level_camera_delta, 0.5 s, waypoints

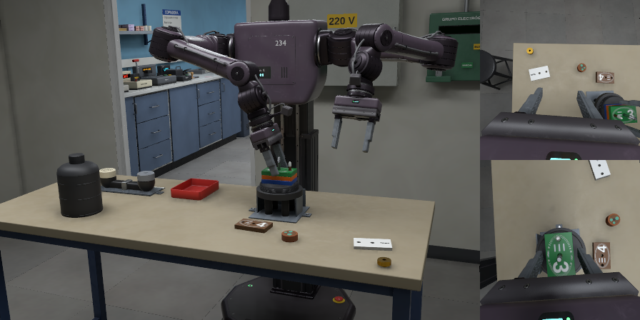R 98 367 1443, 33 93 -14, -39 0 -92, 68. L 267 276 1289, -24 91 -34, -87 -5 48, 68. Base. Camera 501, -1 23 97, 100 3 0

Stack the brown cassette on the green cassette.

R500500500 L493493496498503496500 B500500500
